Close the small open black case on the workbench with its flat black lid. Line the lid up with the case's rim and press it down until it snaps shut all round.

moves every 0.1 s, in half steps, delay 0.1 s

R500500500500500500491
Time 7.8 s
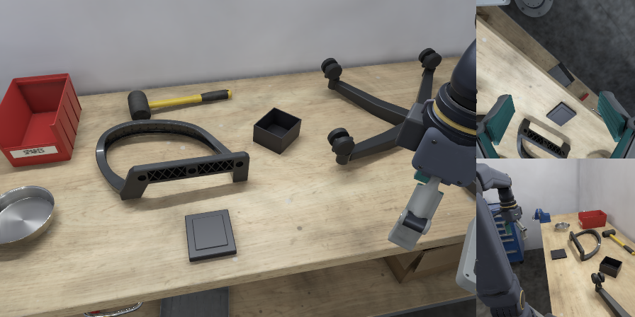C545 R552581309500600500444500417096e625518319

R489508506500498500500
R472518516500492500500
R454532529500486500500
R440542537500484500500
R429548542500480500500
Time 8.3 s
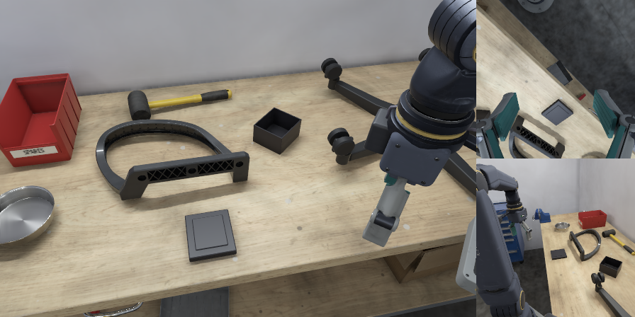C545 R544586313501600500451500413087e619517319

R423552544501478502500
R422554546501478502500
R422554546500478503500
R422552546500480503500
R423552547501480502500
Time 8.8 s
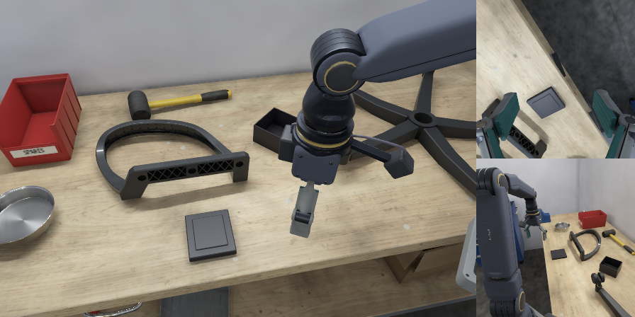C545 R523601326501600500469500405087e596521319

R423554547501478502500
R422554546501478502500
R423556544501478502500
R423558544500478503500
R428564541500478503500
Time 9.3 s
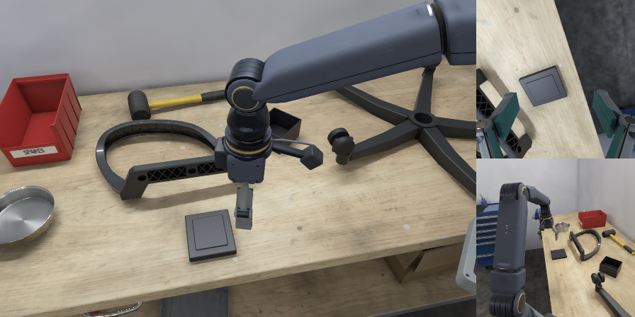C545 R502616339501600500489500401087e573532325

R433572537501478502500
R444582532501478502500
R453590527500478503500
R466586518500480503500
R481574512501484502500
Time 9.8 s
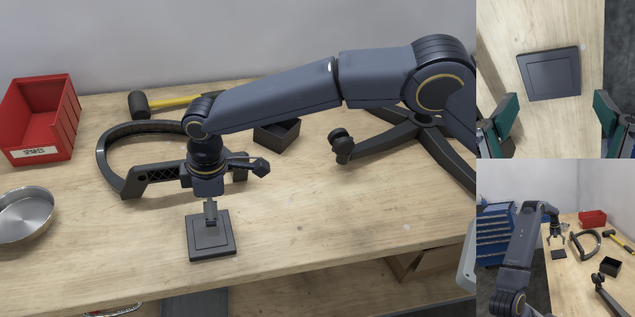C545 R487638348501600500510500401087e555551333

R491558504501488502500
R494542502500492503500
R497524500
R500508500500498500500
hold
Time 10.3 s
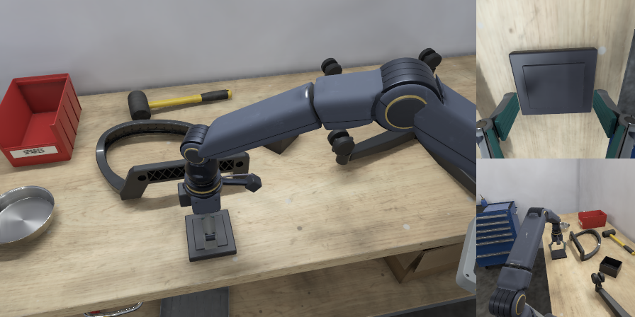C545 R485650349500600500518500402087e550559335

hold
R501514502
R501528502
R501528502
R498518501
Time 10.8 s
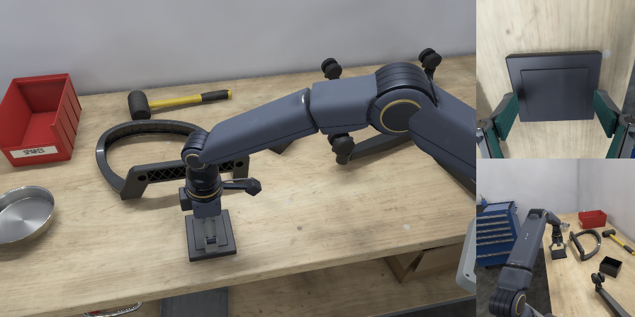C545 R485654349501600500519500402087e549561335

R498510501
hold
hold
R502500499500500500477
hold
hold
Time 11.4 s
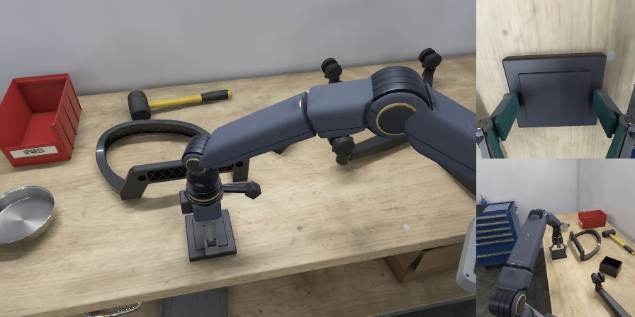C545 R485656349500600500519500402087e548562336

hold
R500500500
hold
hold
hold
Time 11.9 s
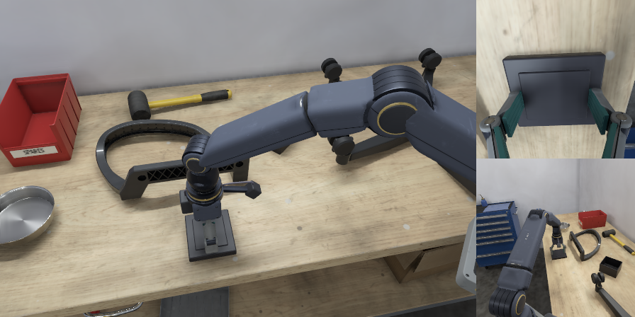C545 R485655349500600500519500402077e549562335

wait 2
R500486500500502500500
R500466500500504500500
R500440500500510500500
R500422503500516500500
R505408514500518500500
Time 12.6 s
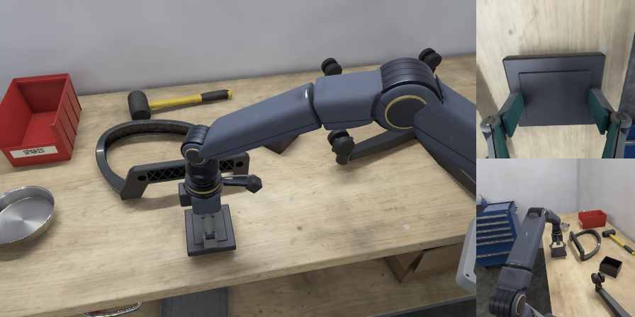C545 R485648349500600500515500401077e551558335

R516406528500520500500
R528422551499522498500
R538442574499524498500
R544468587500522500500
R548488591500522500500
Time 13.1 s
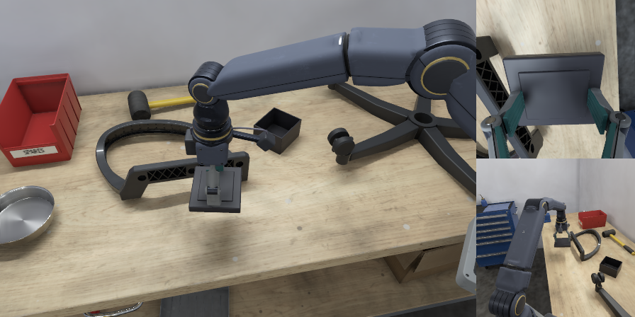C545 R491626360500600500495500400066e559548338

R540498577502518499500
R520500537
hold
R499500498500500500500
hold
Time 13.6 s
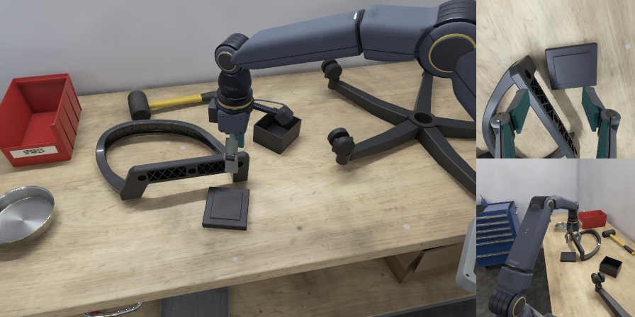C545 R499624375500600500483500402064e563545343

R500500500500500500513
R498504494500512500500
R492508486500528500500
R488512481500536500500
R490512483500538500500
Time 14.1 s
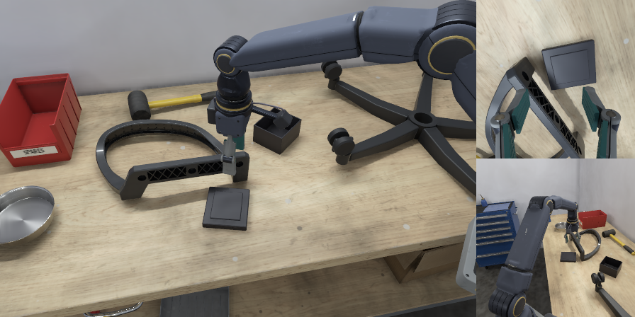C545 R498625374500600500473500404066e562546342

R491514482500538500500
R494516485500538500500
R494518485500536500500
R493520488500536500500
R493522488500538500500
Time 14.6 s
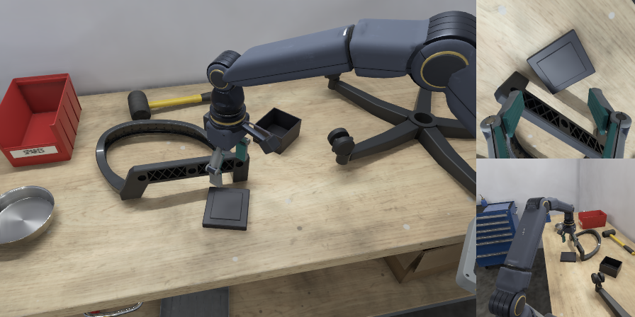C545 R495629369500600500440500420077e559547339

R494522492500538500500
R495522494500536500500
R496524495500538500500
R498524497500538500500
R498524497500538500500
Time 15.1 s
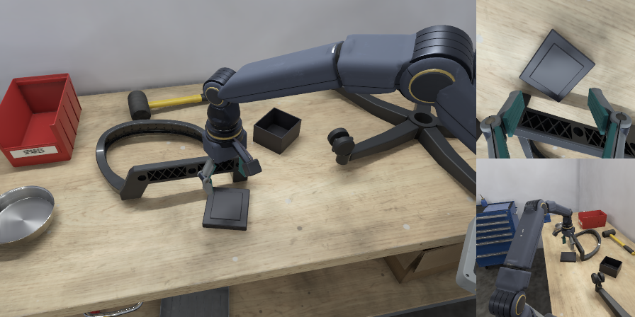C545 R494635367500600500415500447077e556550336

R499524498500538500500
R500524500501536502500
R501524502501536502500
R500524500500538500500
R500524500500538500500
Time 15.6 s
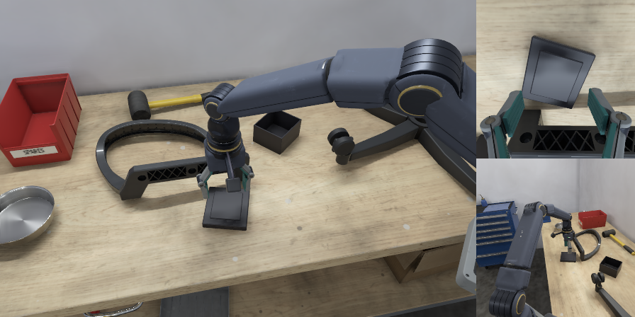C545 R494642366500600501402500480077e553553334

R500524500500536500500
R501522502500528500500
R498518501500514500500
R498512501500506500500
hold
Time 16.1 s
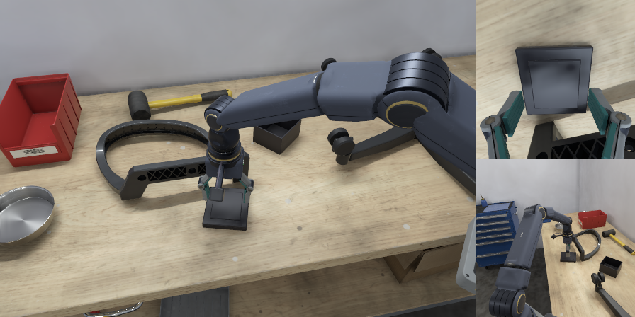C545 R494648367500600500400500508077e551557333

hold
R502516499
R502528499
R500528500
R498518501
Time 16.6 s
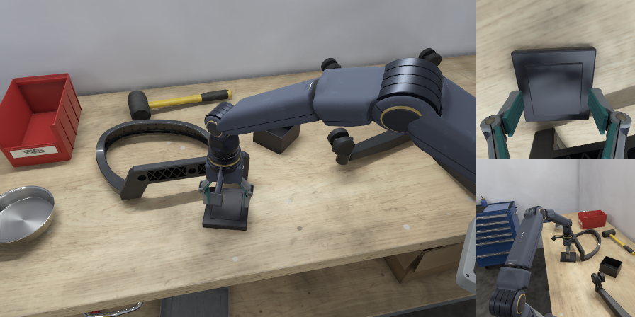C545 R494652367500600500400500509077e550559333

R500510500498500501500
hold
hold
R500500500500500500477
R500500500
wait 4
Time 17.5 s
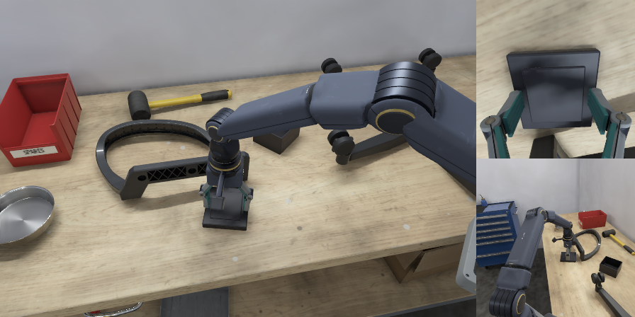C545 R494655367500600500400500509077e549560334

hold
hold
hold
hold
hold
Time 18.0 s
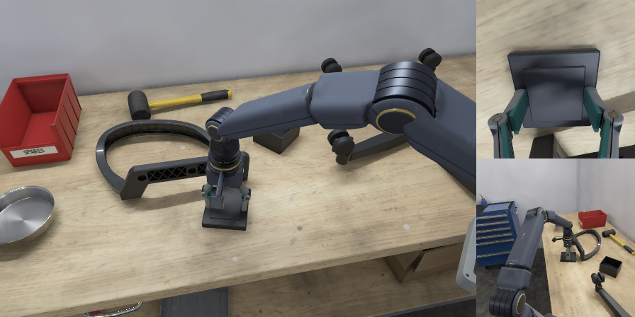C545 R494654367500600500400500509068e549560334

hold
R502488496
R507470492
R509448488
R512430483500504500500
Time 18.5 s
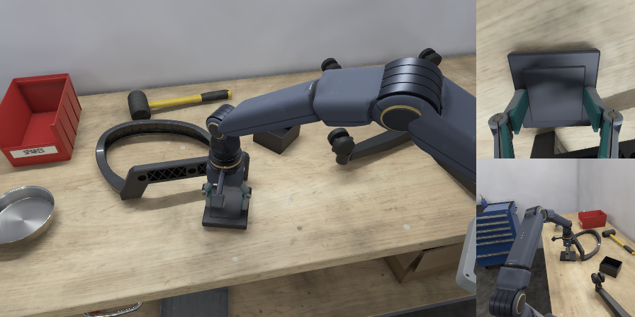C545 R494651366500600500400500509067e551558333

R516414481500510500500
R521406484500516500500
R529416516499518498500
R537436550499518498500
R540466577499518498500
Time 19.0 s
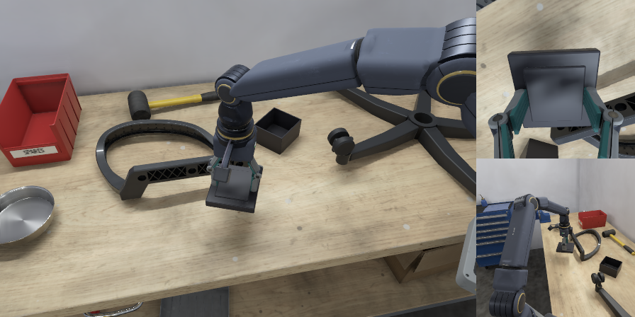C545 R500629364499600500402499520067e560544329

R540490595502518499500
R541500602502518499500
R540502600500518500500
R538504599500518500500
R540502600500518500500
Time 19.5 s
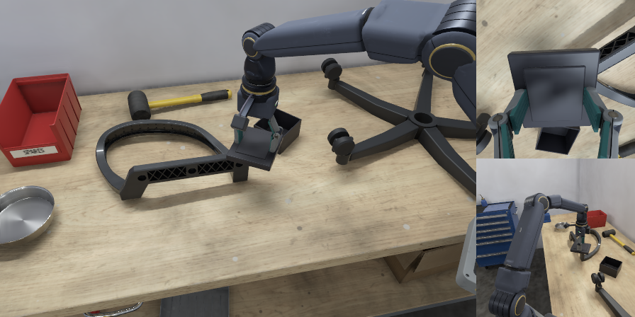C545 R511625389500600499407500536067e563544341

R540502600500518500500
R540504600503518500500
R540512597503518500500
R536524593500518500500
R529536573500516500500
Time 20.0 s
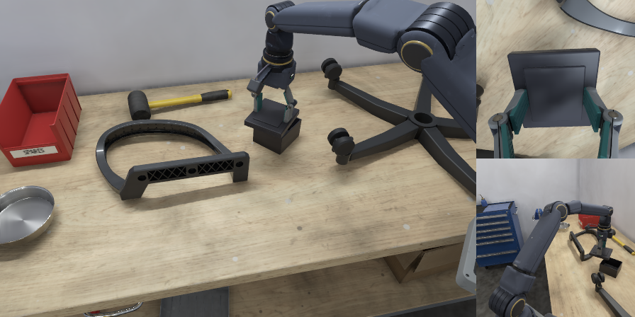C545 R522626416500600500415500552067e564552357

R519544548503512500500
R508540524503508500500
R503530508
R501516502500502500500
hold
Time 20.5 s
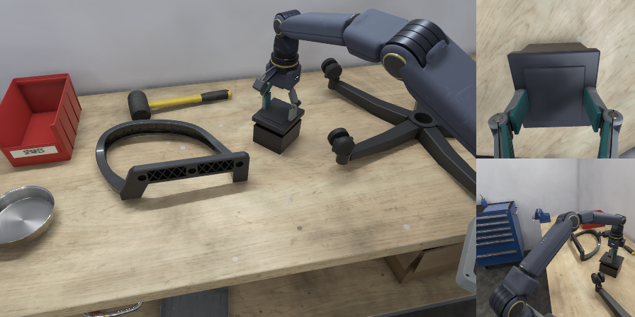C545 R527636428500600500420500560067e565561366

hold
hold
R500506500
R500512500
R500516500
R498514501
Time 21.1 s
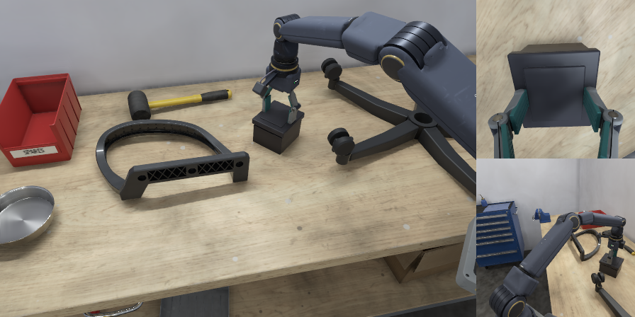C545 R527638428500600500421500561067e564562366

R500514500
R500512500
R500508500
hold
R500502500
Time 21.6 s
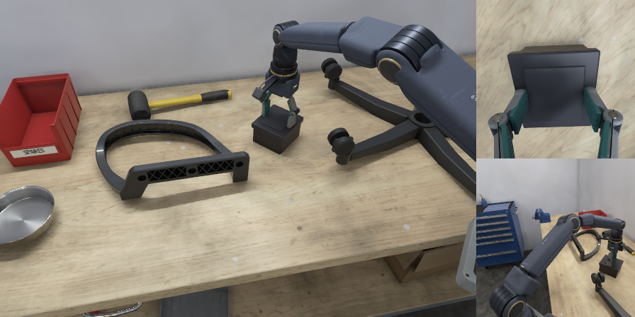C545 R527641428500600500421500561067e564563367

hold
hold
R500508500
R500516500
R500520500
R500524500
R500524500
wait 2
R500512500
R500504500500500500514
R500502500500500500513
hold
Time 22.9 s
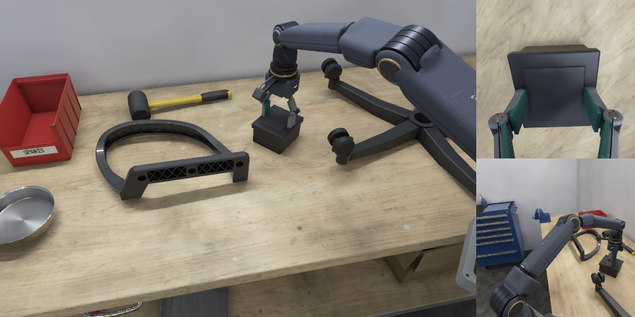C545 R527642428500600500421500561067e564564367

hold
hold
hold
R500494500
R500476500
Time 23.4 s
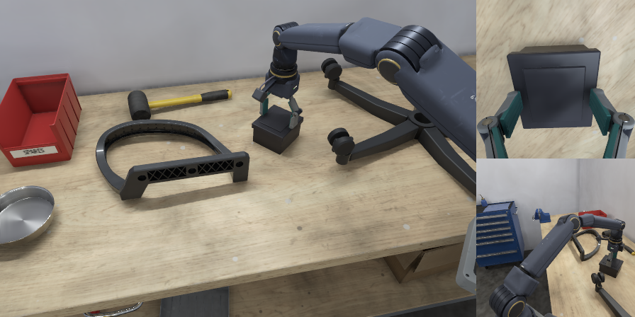C545 R527642428500600500421500561080e564564367

R500456500
R500432500
R500418500
R500424500
R500438500
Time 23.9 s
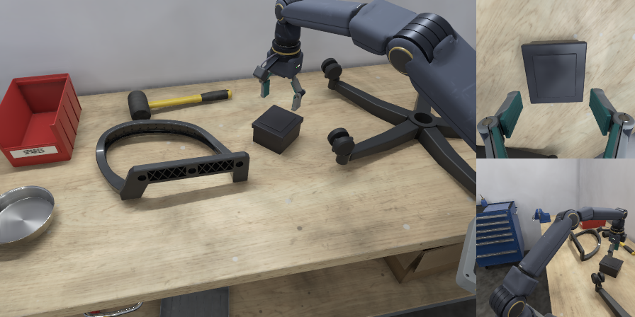C545 R527626428500600500421500561080e566559365

R500464500
hold
hold
hold
hold
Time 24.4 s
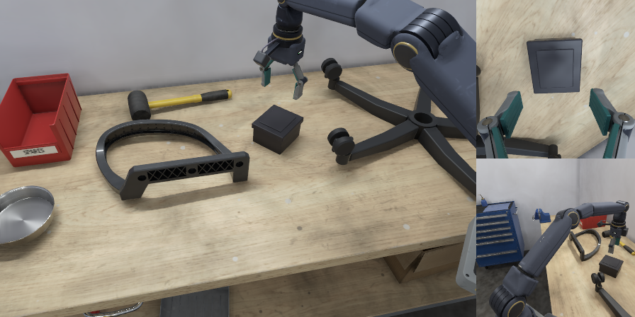C545 R527619428500600500421500561080e567557365

hold
hold
hold
hold
hold
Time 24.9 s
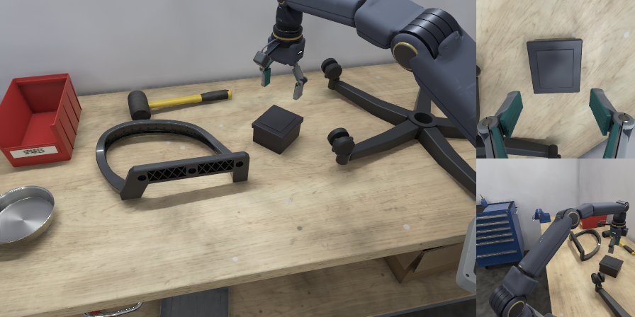C545 R527619428500600500421500561080e567557365

hold
hold
hold
hold
hold
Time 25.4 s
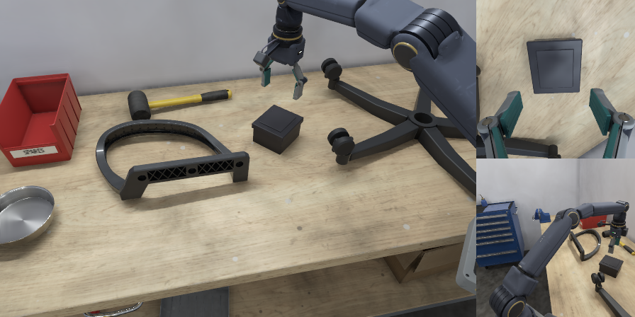C545 R527619428500600500421500561080e567557365

done
